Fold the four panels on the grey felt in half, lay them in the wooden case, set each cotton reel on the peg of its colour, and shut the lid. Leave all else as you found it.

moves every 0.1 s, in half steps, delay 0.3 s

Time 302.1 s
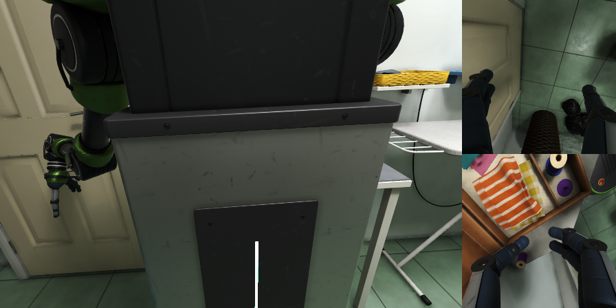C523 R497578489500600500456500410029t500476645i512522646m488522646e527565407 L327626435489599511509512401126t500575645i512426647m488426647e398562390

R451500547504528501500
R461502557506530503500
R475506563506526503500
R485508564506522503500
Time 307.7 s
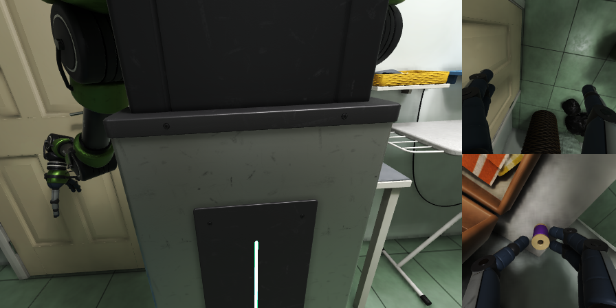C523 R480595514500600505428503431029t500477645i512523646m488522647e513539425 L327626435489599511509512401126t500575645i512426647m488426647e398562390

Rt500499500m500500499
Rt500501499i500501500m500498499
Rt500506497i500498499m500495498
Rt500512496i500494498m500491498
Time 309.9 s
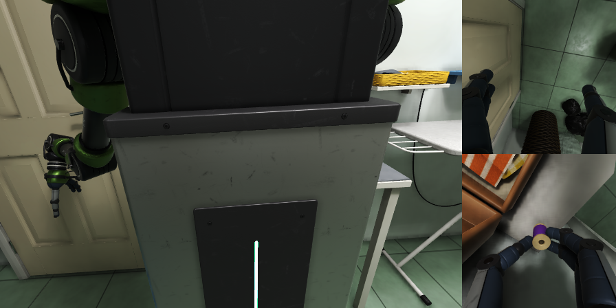C523 R480590514500600505428503431016t500484645i512518646m488517647e513540425 L327626435489599511509512401126t500575645i512426647m488426647e398562390

R516464419500480500500
R521474414500474500500
R529482415500466500500
R536488418498462500500
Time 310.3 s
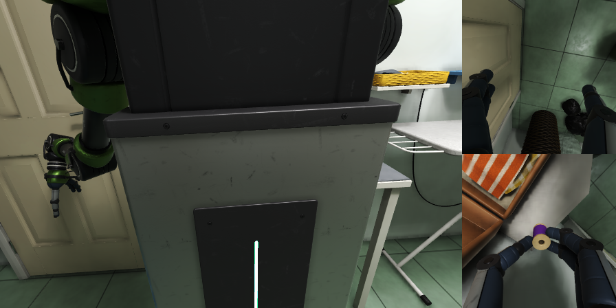C523 R481582505499600506432504427016t500484645i512518646m488517647e515548420 L327626435489599511509512401126t500575645i512426647m488426647e398562390

R543492425498458500500
R546494432498456500500
R550496435500454500500
R552498437500454500500
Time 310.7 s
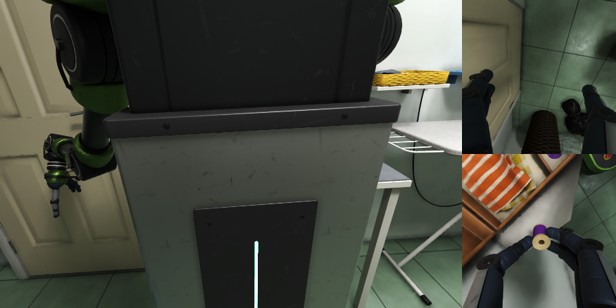C523 R485580492498600506446504416016t500484645i512518646m488517647e520560410 L327626435489599511509512401126t500575645i512426647m488426647e398562390

R554502437500454500500
R554504437500456500500
R553510441500458500500
R550514447500462500500
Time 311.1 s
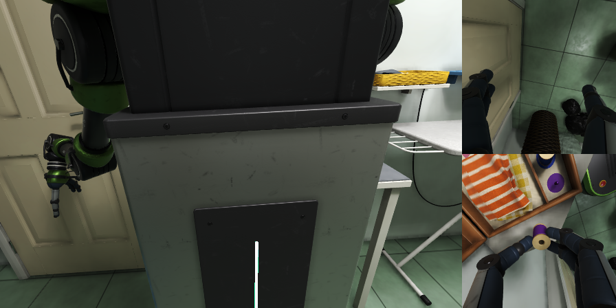C523 R493579481497600505469504405016t500484645i512518646m488517647e527570401 L327626435489599511509512401126t500575645i512426647m488426647e398562390

R545518456500468500500t500510497i500490497
R537518465500474500500
R530514472498480500500
R523510479498486500500
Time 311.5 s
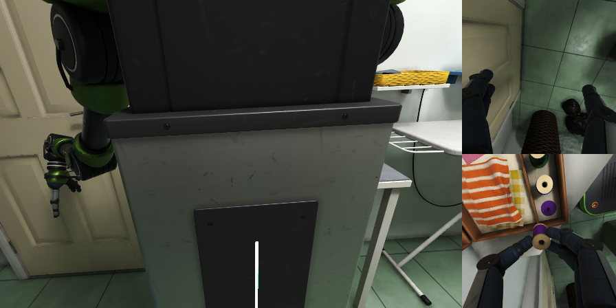C523 R500581473496600504490504401016t500484645i512518646m488517647e535576392 L327626435489599511509512401126t500575645i512426647m488426647e398562390

R514506486
R509504493500496500500
R505500497
hold
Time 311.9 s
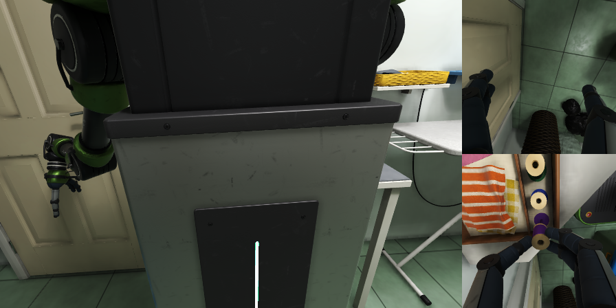C523 R505583468496600503503503400016t500483645i512517646m488517647e540580387 L327626435489599511509512401126t500575645i512426647m488426647e398562390

hold
hold
hold
hold
R502500500
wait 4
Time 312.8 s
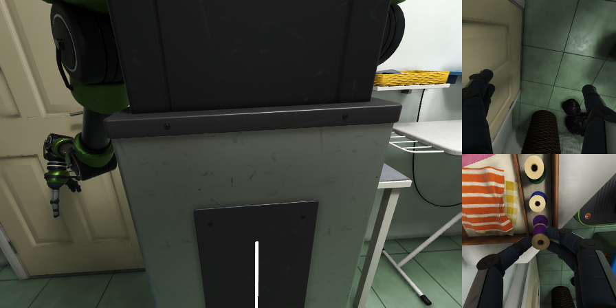C523 R506584467496600503504503400016t500483645i512517646m488517647e541580386 L327626435489599511509512401126t500575645i512426647m488426647e398562390

R500502498
R500504498
R500510498
R500512498
R501514496
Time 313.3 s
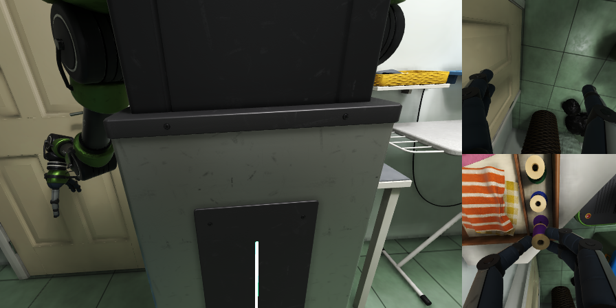C523 R506584468496600503504503400016t500483645i512517646m488517647e541580386 L327626435489599511509512401126t500575645i512426647m488426647e398562390

R500514498
R500514498
R502514498
R502514498
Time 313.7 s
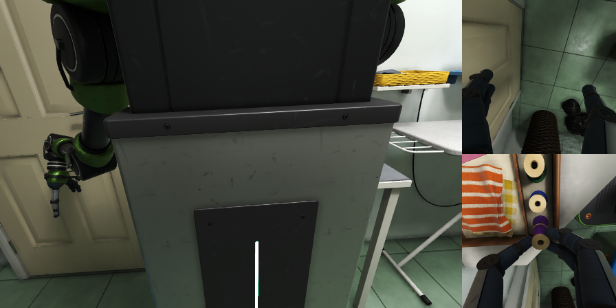C523 R506586467496600503504503400016t500483645i512517646m488517647e541580385 L327626435489599511509512401126t500575645i512426647m488426647e398562390

R502514498
R502514498
R502514498t500509497i500494497m500491496
R502514498t500507498i500495498m500492497
